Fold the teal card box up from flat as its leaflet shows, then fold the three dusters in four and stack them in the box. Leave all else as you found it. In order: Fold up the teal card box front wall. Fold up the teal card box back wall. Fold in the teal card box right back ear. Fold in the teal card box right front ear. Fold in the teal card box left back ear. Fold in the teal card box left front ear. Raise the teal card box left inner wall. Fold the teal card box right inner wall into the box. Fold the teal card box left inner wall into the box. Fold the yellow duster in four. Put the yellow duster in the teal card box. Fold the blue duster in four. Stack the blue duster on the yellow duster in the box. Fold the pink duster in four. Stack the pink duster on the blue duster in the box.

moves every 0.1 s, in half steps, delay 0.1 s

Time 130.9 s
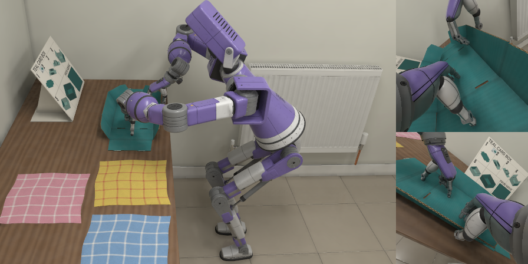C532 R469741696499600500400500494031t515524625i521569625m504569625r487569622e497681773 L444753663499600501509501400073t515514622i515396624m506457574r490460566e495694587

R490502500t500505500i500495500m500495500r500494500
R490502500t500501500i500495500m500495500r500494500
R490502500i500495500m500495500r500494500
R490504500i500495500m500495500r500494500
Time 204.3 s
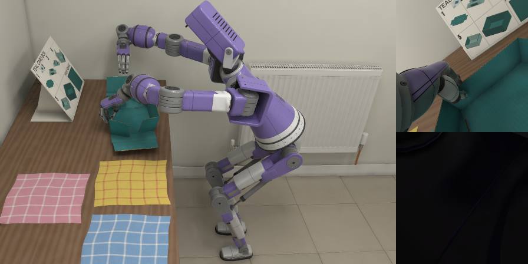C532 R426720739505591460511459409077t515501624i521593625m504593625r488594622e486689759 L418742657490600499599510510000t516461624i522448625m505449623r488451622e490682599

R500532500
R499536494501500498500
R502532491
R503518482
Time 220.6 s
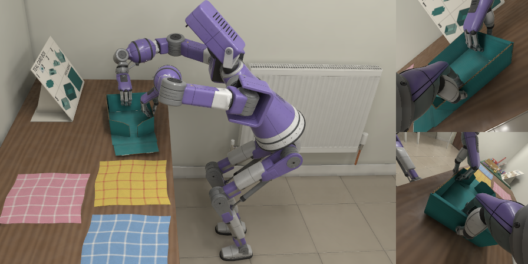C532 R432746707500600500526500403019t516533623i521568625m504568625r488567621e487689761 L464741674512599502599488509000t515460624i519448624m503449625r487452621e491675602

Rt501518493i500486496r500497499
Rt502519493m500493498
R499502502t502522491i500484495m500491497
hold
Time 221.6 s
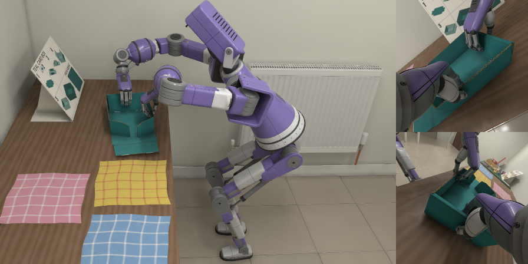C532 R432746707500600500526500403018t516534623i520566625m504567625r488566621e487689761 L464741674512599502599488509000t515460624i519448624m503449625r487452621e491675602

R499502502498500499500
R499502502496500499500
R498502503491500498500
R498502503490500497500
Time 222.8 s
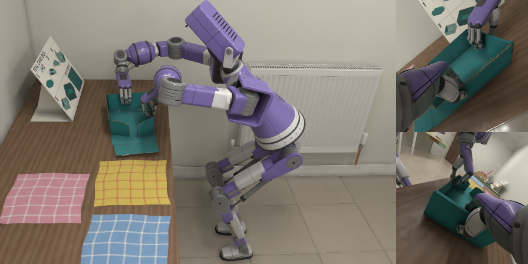C532 R432745708505598480525479405013t515537622i520564625m505565625r488566621e488695762 L464741675512599502599488509000t515460624i519448624m503449625r488452621e491675602

R500500500487500498500
R500500500487500498500
R500500500490500497500m500493497r500496499
R498498499492500497500
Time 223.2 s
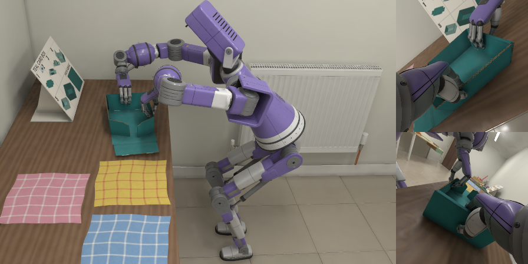C532 R432745708507596472524471407011t515537622i521563625m504564625r488564621e488697762 L464741674512599502599488509000t515460624i519448624m503449625r488452621e491675602

hold
hold
hold
hold
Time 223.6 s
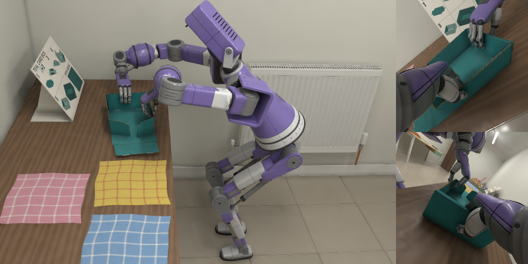C532 R432745708507595471524470408010t515538622i521563625m504563625r487564621e488698762 L464741674512599502599488509000t515460624i519448624m503449625r488452621e491675602

R502500497503500500500
R501502496504500501500
R501504496510498503500
R501506496515498504500
R502506494516500502500
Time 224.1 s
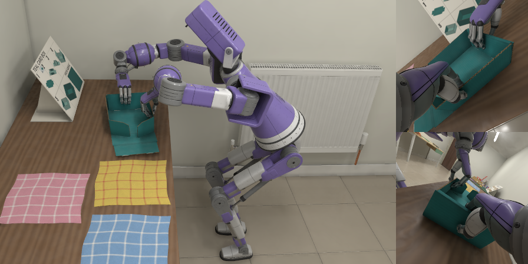C532 R431746708506597476525475406010t515538622i521562625m504563624r487564621e488696762 L464741674512599502599488509000t515460624i519447624m503449625r488452621e491675602

R502508494516500502500
R502512494516500505500
R502514494516500505500
R502516497518500503500
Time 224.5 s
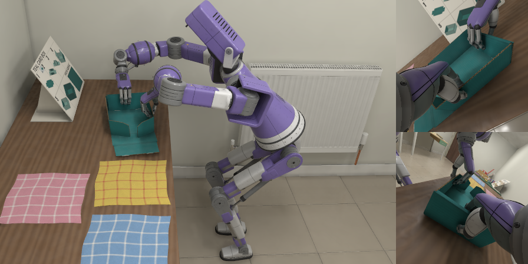C532 R431746708503599485525485404010t515537622i521562624m504563624r487563621e488693762 L464741674512599502599488509000t515460624i519447624m503449625r488452621e491675602

R502518497519498502500t504523490i499487496
R502520497519498502500
R502522497519500504500
R502524497519500504500
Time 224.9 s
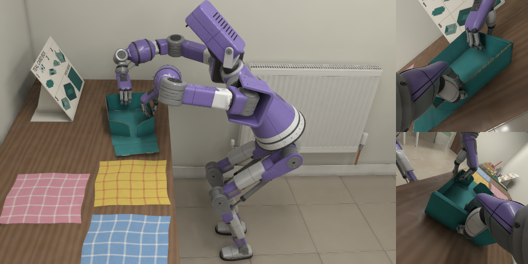C532 R432746707500600498526498403010t515537622i521561624m504562623r487562621e487690761 L464741674512599502599488509000t515460624i519447624m503449625r488452621e491675602

R502526497518500503500
R501526498516500502500
R501526498513500500500
R500526500508500499500
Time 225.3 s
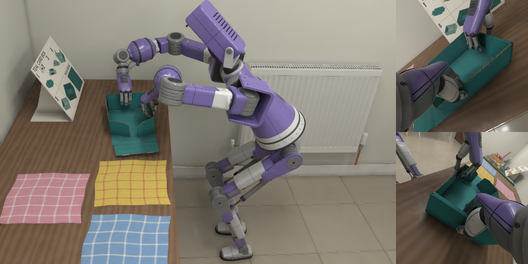C532 R432746707497600508525509404011t515536623i521561624m504561623r488562620e487687759 L464741674512599502599488509000t515460624i519447624m503449625r488452621e491675602

hold
R502526501
hold
hold
R500524503500500497500
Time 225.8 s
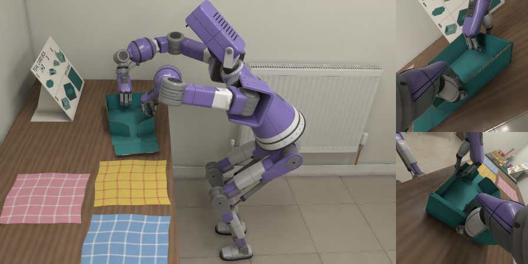C532 R432746707497599510525510404011t515535623i521561624m504561623r488562620e487687759 L464741674512599502599488509000t515460624i519447624m503449625r488452621e491675602

R500524503498500496500
R500522503494498495500
R500520503489498494500
R499518504488500493500
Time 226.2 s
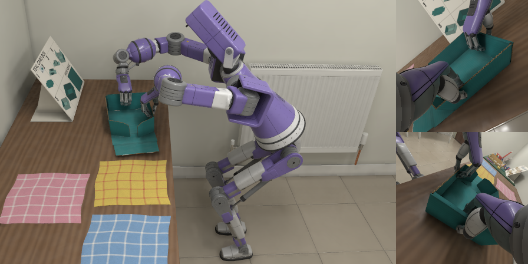C532 R432746707499600504526504403011t515535623i521561624m504561623r488562620e487689760 L464741674512599502599488509000t515460624i519447624m503449625r488452621e491675602

R500516503488500493500
R500514503486500495500
R500514503486500495500
R500512503486500495500t503523490i500486495r500497500
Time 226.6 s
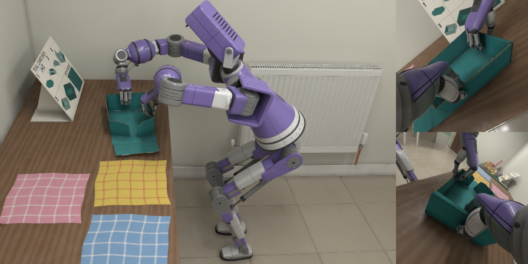C532 R432746707502600493525493404010t515537622i521562624m504562624r487562621e487691761 L464741674512599502599488509000t515460624i519447624m503449625r488452621e491675602

R500510503486500495500
R500510500486500495500
R500508500486500495500m500494498r501495499
R500506500486498495500
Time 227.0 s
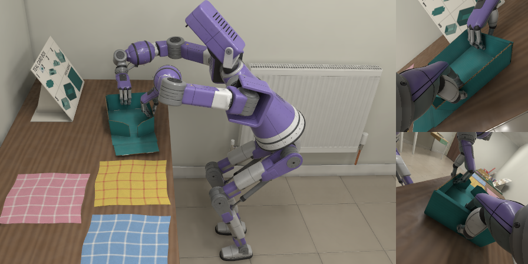C532 R431746708504599485525484404009t515538622i521561624m504562624r487562621e487693761 L464741674512599502599488509000t515460624i519447624m503449625r488452621e491675602

R501506498485498496500
R501504498485500496500t503519492r500495498
R501504498486500495500
R501504498488500496500t504521492i499486495m500493498
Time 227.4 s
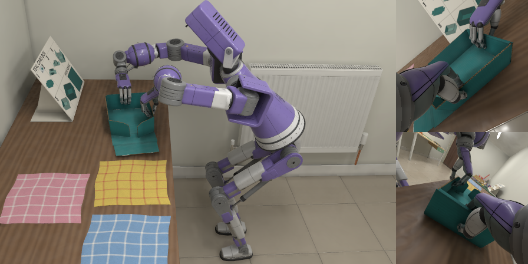C532 R431746708507596474524473407004t515540621i521558624m504560623r488560621e487697761 L464741674512599502599488509000t515460624i519447624m503449625r488452621e491675602

R502502497490500497500
Rt504521491
Rm501494497
hold
